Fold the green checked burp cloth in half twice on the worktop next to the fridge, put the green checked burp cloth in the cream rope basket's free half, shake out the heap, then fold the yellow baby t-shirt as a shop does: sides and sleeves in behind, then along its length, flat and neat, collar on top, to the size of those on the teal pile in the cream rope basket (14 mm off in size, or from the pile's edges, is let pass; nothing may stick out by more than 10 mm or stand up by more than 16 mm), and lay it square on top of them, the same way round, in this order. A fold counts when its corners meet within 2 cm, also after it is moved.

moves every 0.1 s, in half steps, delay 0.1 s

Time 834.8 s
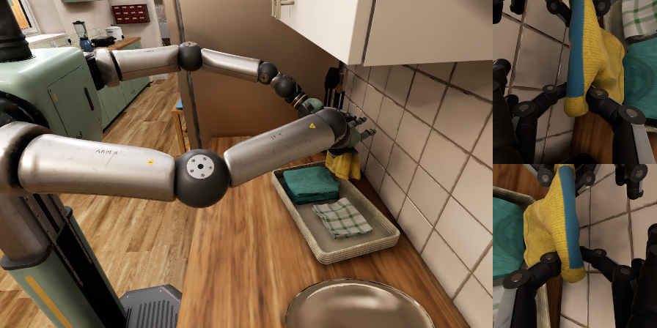C533 R575603426545557569569429513005t500485644i523586642m500508645r477578645e477562337 L571601451568557454431571486005t500513644i523422645m500491645r477422645e446544496

R496510500 L498510500500502500500
R494512499 L498508498
R494512499 L494512497
R494512497 L494512497
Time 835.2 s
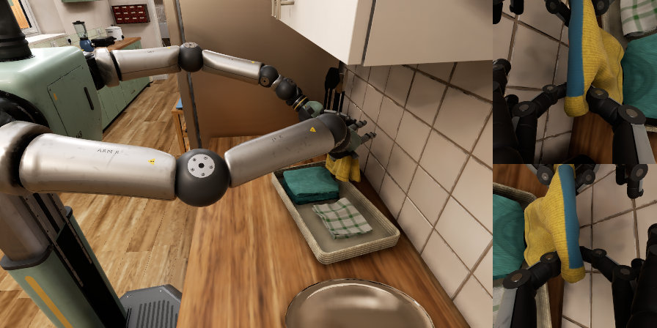C533 R575606426545557569569429513005t500485644i523586642m500508645r477578645e477563338 L571603451567557453431571487005t500513644i523422645m500491645r477422645e447544495

R492512497 L494512499
R492510497 L492512499
R490508497 L490508497500500502500
R488506497 L490506497
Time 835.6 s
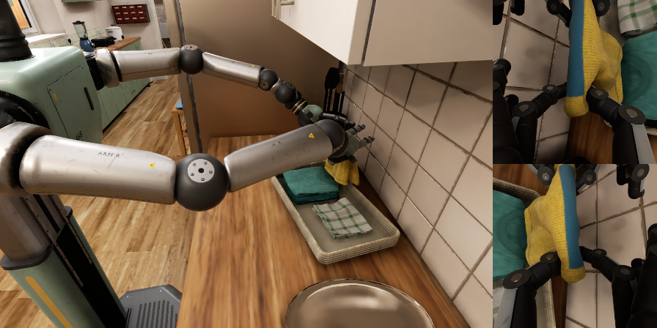C533 R574609426545557569569429513005t500486644i523586642m500508645r477578645e476565338 L571606451567557453431571487005t500513644i523422645m500491645r477422645e447546495

R486504498498498502500 L488502497500500502500
R483502496 L484502498
R481500496500500502500 L484500498500500502500
R481502494 L481502496
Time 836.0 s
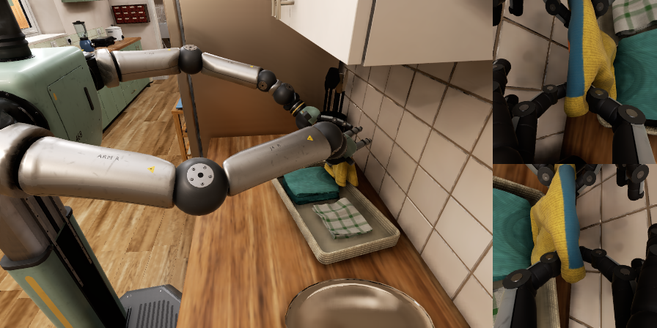C533 R572611426544558569570430514005t500486644i523586642m500508645r477578645e476566336 L569608451567558453430570487005t500513644i523422645m500491645r477422645e446546497

R481502496500500502500 L481500496498500502500
R481502496498500504500 L481502496
R481502496 L482504498500500504500
R483504496500500502500 L484504498
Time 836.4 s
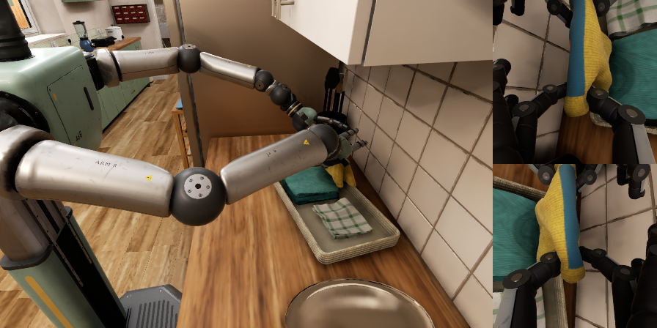C533 R569612425543559568571431514005t500485644i523586642m500508645r477578645e475569333 L565609450566559453429569486004t500513644i523422645m500491645r477422645e444546499

R483504496500500502500 L485502496498500502500
R484502498500500502500 L483504496498500502500
R484504498500500502500 L484504498500500502500
R484504498498500502500 L484502498500500502500
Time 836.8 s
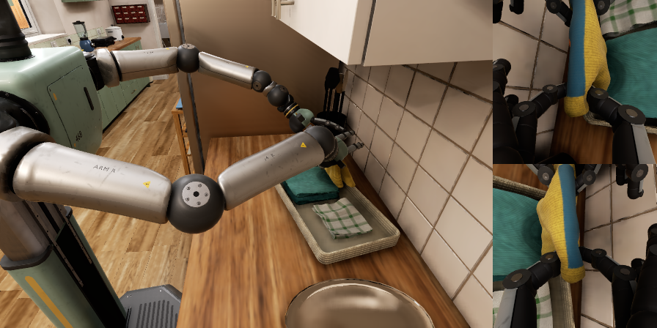C533 R566613425542560568572433514005t500485644i523586642m500508645r477578645e475571331 L562610450564560453427567486004t500513644i523422645m500491645r477422645e443546501

R485504496498500504500e500496498 L486502498500500502500
R483504496e502496498 L485504496498500504500e502498498
R486504498 L486504498
R486504498500500502500 L486502498
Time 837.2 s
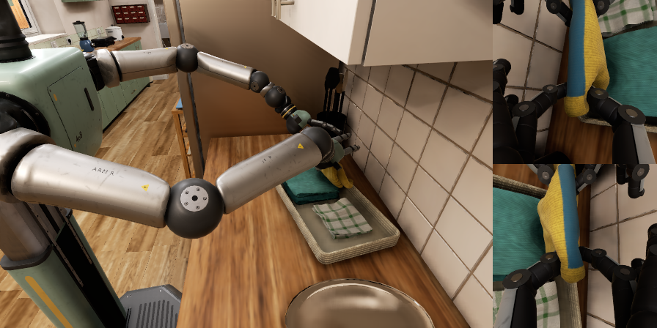C533 R563614424541561568574434515005t500485644i523586642m500508645r477578645e474571328 L560611450563561453426565486004t500513644i523422645m500491645r477422645e442546503

R488502497 L488504497500500502500
R490500497500500502500 L490502499
R492502499 L492500499
R494500499 L494500499
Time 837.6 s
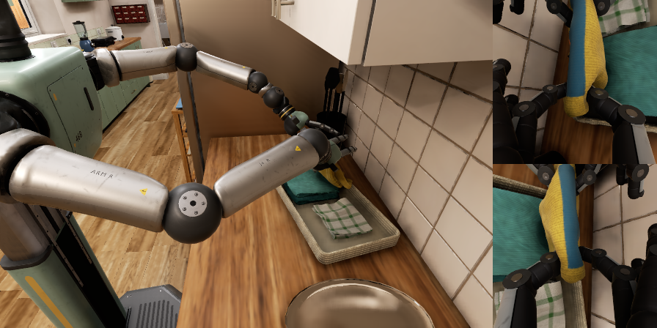C533 R561615424540561568575435514005t500485644i523586642m500508645r477578645e474573327 L558612449562562452425564485004t500513644i523422645m500491645r477422645e441545504

hold
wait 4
R496500498 L496500498
R494500499 L494500499
R492502497 L492502499
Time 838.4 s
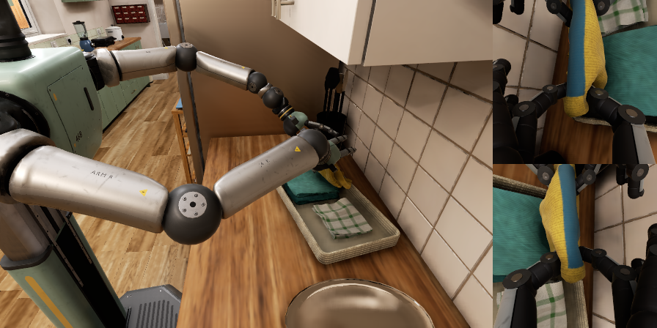C533 R561616424540562568575435514005t500485644i523586642m500508645r477578645e474573327 L557613449562562452425564485004t500513644i523422645m500491645r477422645e441546504

R492502497 L492502499
R490504497500500498500 L490504497
R488506497 L488506497
R486508498 L486508498502500498500
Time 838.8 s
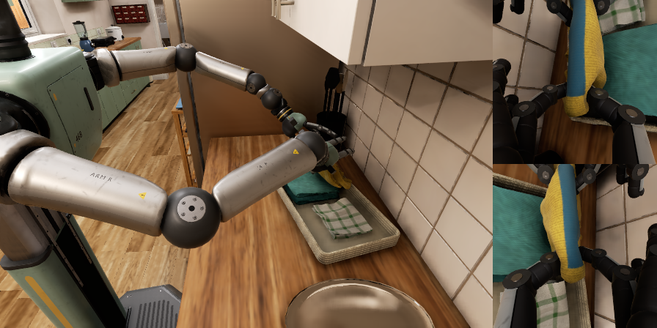C533 R560616424540562568575435514005t500486644i523586642m500508645r477578645e473574326 L556614449562562452425564485004t500513644i523422645m500491645r477422645e440546505

R486506498498500498500 L486506498
R486506498 L486506500
R486508498 L486508498500498498500
R486508498500500498500 L486508498
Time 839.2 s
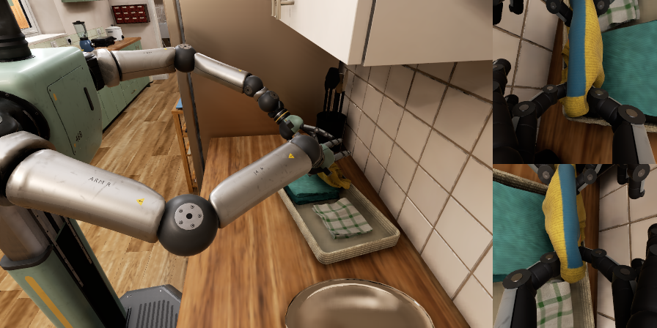C533 R557619424541562567574434515005t500485644i523586642m500508645r477578645e472576324 L553616449563562453426565486004t500513644i523422645m500491645r477422645e438547507

R488508497 L486508498502500498500
R486510498 L488508499
R487508495500502498500 L486510498
R487508495 L486508498502498498500
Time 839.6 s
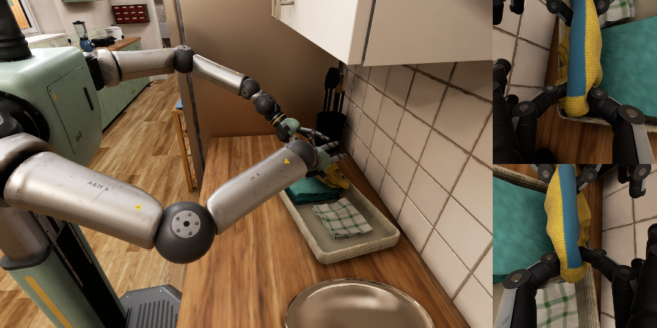C533 R554621423541562567573434515005t500485644i523586642m500508645r477578645e471579322 L551618449564561454427566486004t500513644i523422645m500491645r477422645e437548509

R486508498500500498500 L486508498
R486510498500500498500 L488508497
R488508497500502496500 L488508499502500498500e504500498
R488508497 L488508499
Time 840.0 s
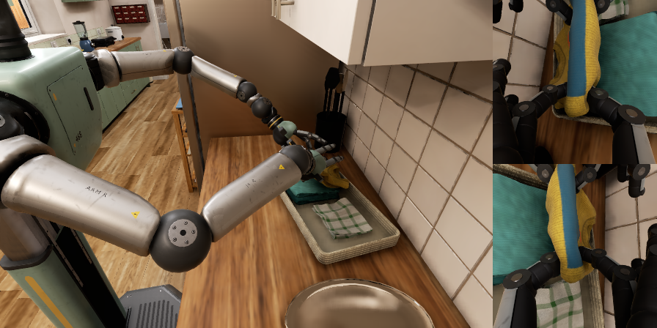C533 R552623423543561566572433515005t500485644i523586642m500508645r477578645e469581320 L549620448565561455427567486004t500513644i523422645m500491645r477422645e436550510

R488510497 L488508497502498498500
R488510497500500498500 L488510497502498498500
R488508497500502496500 L486508498502500498500
R488508497500502496500 L486508498502500498500
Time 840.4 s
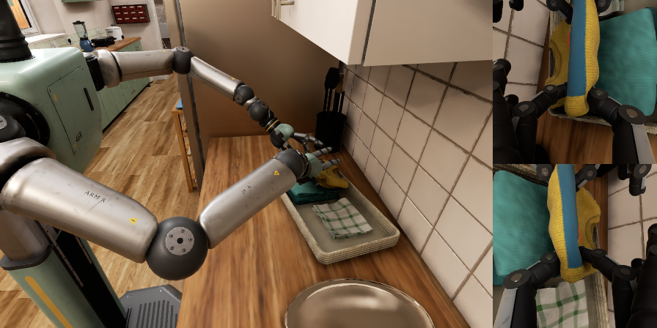C533 R550626423545561566571431515005t500486644i523586642m500508645r477578645e468583318 L547623448567560456429569486005t500513644i523422645m500491645r477422645e435550511

R486510498 L488508497502498498500
R488508497500500498500 L488508497502498498500
R488508497500502496500 L486508498
R485508496 L486508498502500498500
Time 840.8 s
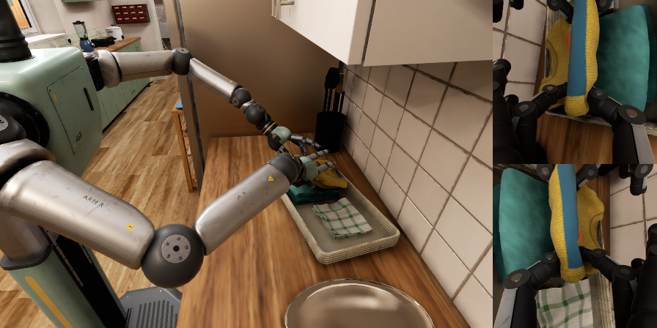C533 R548628422547560565570430514005t500486644i523586642m500508645r477578645e466586316 L544625448568560458430570486005t500513644i523422645m500491645r477422645e433551512

R485506496500500498500 L486506498502500496500
R487506495500500498500e497500494 L485508496
R488506497500502498500 L486506498502498498500
R488506497500502496500 L486506498502498498500
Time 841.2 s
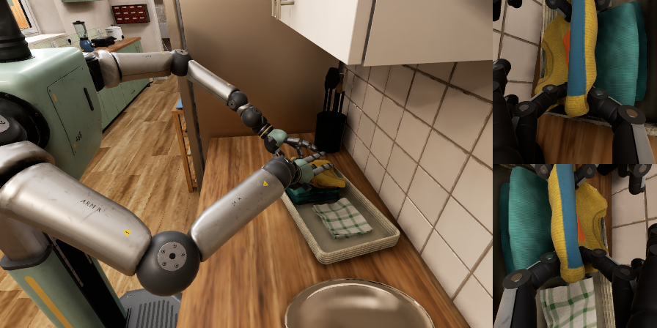C533 R545630422548559565569429514005t500486644i523586642m500508645r477578645e465587314 L542627448569559458431571487005t500513644i523422645m500491645r477422645e432552513

R485506496 L486506498
R487504495 L490504497500500498500
R492502497 L491502495
R494502499500500498500 L492502497
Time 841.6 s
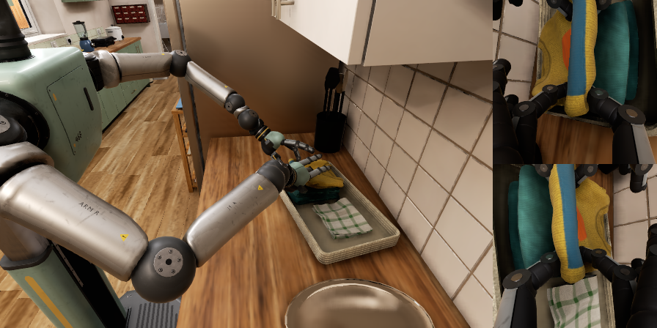C533 R543631421550559564568428514005t500486644i523586642m500508645r477578645e463589312 L539629447570558459432572487005t500513644i523422645m500491645r477422645e431553514

R494500499
hold
R498498498 L498498498502500500500
hold
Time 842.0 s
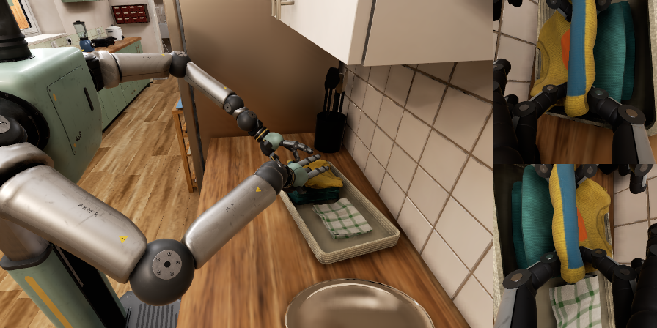C533 R542632421550558564567427514005t500486644i523586642m500508645r477578645e463589312 L539629447571558459433573487005t500513644i523422645m500491645r477422645e430554515

hold
hold
R496498498 L496498498
R494500499 L494500499500500498500
R494502497 L492500499
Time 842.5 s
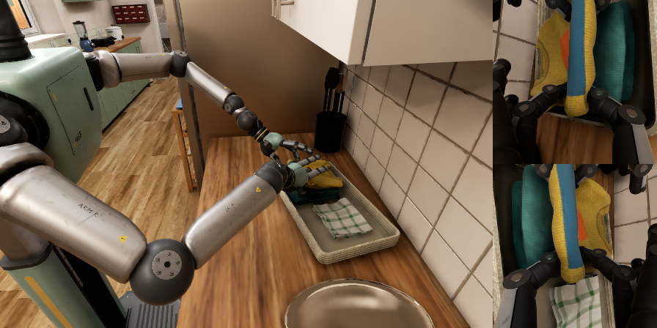C533 R542632421550558564567427514005t500486644i523586642m500508645r477578645e463589312 L539629447571558460433573487005t500513644i523422645m500491645r477422645e430554515

R494502499502500498500 L492502499
R492500499 L494500497500500498500
R492502497 L492502497
R494500497 L492502499
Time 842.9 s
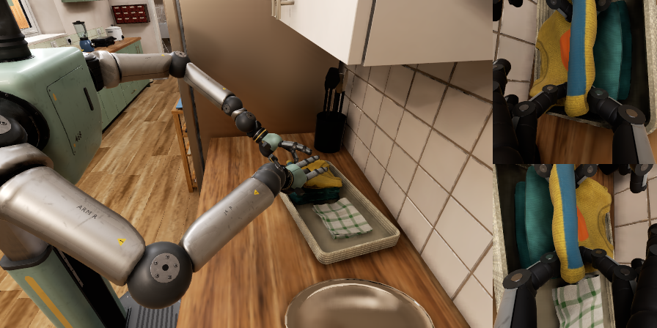C533 R541633421551557564566426513005t500486644i523586642m500508645r477578645e462590311 L538630447571557460434574487005t500513644i523422645m500491645r477422645e430554515

R494500499500500498500 L494502499500498498500
R494500499 L494500499
L494500499
R496500498
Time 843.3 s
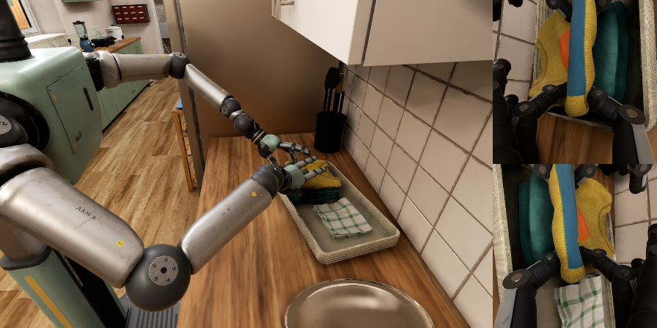C533 R540633421551557564566426513005t500486644i523586642m500508645r477578645e461591310 L536631447572556460434574486005t500513644i523422645m500491645r477422645e429555516

hold
hold
hold
L498496500
L500494500t500495498i500495497m500507497r500494498
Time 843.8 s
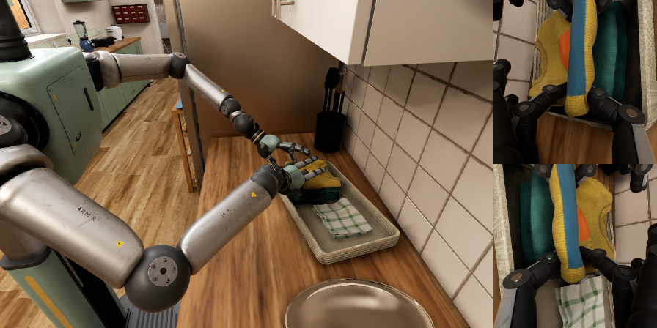C533 R540633421551557564566426513005t500486644i523586642m500508645r477578645e461591310 L536631447572557460434574486005t500513644i523422645m500491645r477422645e429555516

Lt500500499i500486492m500499500r500484491
R498498498 L500494498t500502500i500481489m500496501
L502494500t500506500i500484489m500491501r500487491
L502494500t500503501i500487490m500494501r500488491
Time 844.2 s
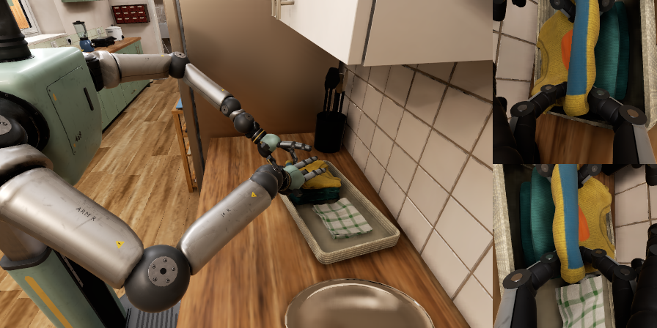C533 R540633421551557564566426513005t500486644i523586642m500508645r477578645e461591310 L537630447572556460434574486009t500515644i523407637m500488646r477409638e429555516

L500494500t500505501i500495495m500493501
L500494500t500502500i500497498m500498500r500494495
L502494500t500505500i500496496m500495500r500496497
L502494500t500501500m500499500
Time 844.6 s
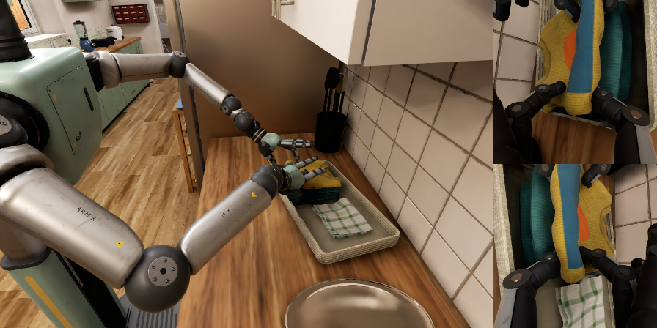C533 R540633421551557564566426513005t500486644i523586642m500508645r477578645e461591310 L537629447572557460434574486020t500519645i523402633m500482647r477399630e429555516

L498492500t500504500i500496496m500496500
Lt500502500m500499500
L494494501t500505500m500496500
L492494501t500501500m500499500e502492500
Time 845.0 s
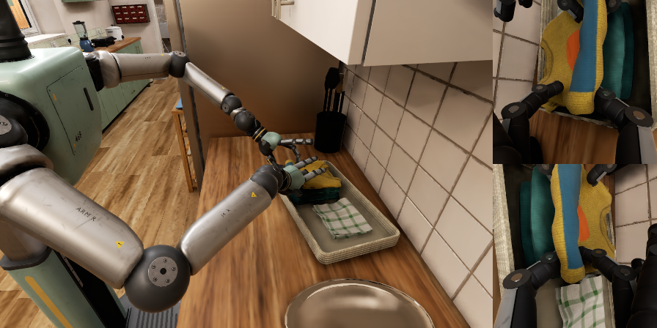C533 R540633421551557564566426513005t500486644i523586642m500508645r477578645e461591310 L537628447572557460434574486026t500523645i523398629m500479647r477397629e429554516

L494494501t500504500m500496500
L494494499t500501500m500499500
L494494501t500505500m500496500
L494494501t500501500m500499500
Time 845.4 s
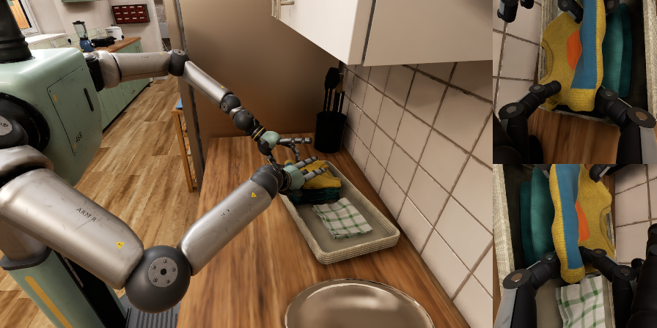C533 R540633421551557564566426513005t500486644i523586642m500508645r477578645e461591310 L536627448572557460434574486032t500525645i523397629m500476647r477397629e428553517

L490494501t500504500m500496500
L486494502t500501500m500499500
L484494502t500504500m500496500
L484494502t500501500m500499500
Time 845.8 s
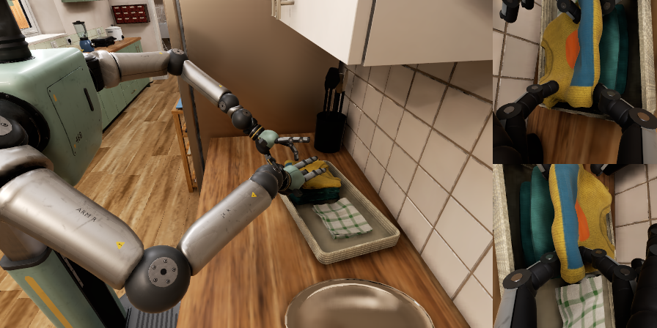C533 R540633421551557564566426513005t500486644i523586642m500508645r477578645e461591310 L534627448572557460434574486037t500528645i523397629m500473647r477397629e427552518

L484496502t500504500m500496500
L484496500t500501500m500499500
L484496502t500504500m500496500
L484494502t500501500m500499500
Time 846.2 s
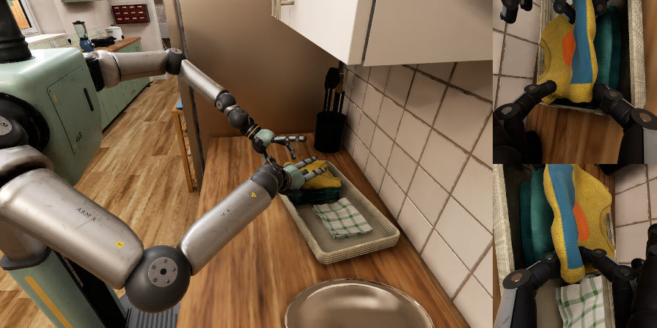C533 R540633421551557564566426513005t500486644i523586642m500508645r477578645e461591310 L531626449572557460434574486042t500531645i523397629m500471647r477397629e425552520

L484494500t500504500m500497500
L486496500
L490496501m500498500
hold
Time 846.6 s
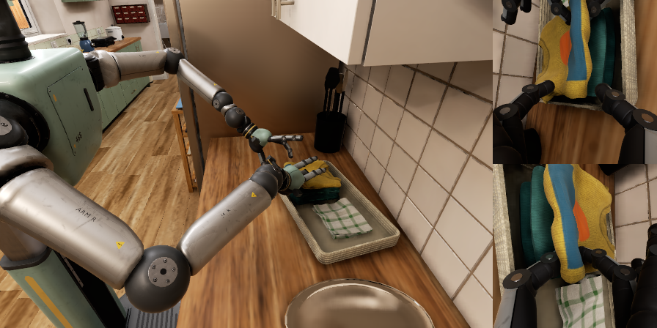C533 R540633421551557564566426513005t500486644i523586642m500508645r477578645e461591310 L529625449572556460434574486048t500534645i523397629m500468647r477397629e423552521

hold
hold
L498498498504502498500t500501500m500498500
L498496500508506497500t500505500m500495500
L498492502512510497500t500508500m500492500
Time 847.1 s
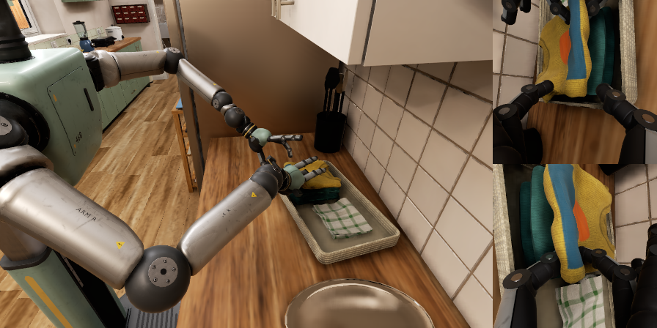C533 R540633421551557564566426513005t500486644i523586642m500508645r477578645e461591310 L528625449572557460435575489050t500535645i523397629m500467647r477397629e422552522

L498488504513512495500t500511500m500490500
L498488504519516492500t500512500m500488500e506480497
L499486506525520491500t500513500m500488500e510472495
L501484506527522491500t500511500m500490500
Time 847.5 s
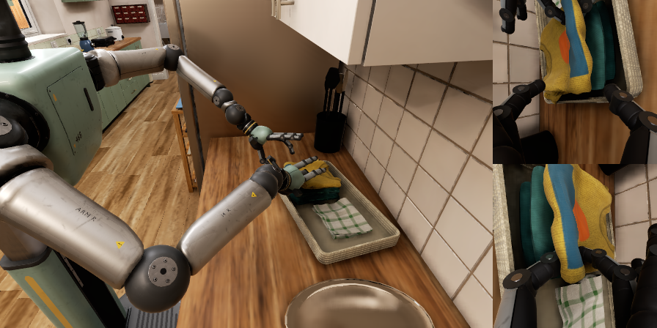C533 R540633421551557564566426513005t500486644i523586642m500508645r477578645e461591310 L529623451571558460438579505072t500546645i523397629m500455647r477397629e423549522

L501484508527524491500
L501484510529524491500
L501486510529524489500
L503486508529524489500
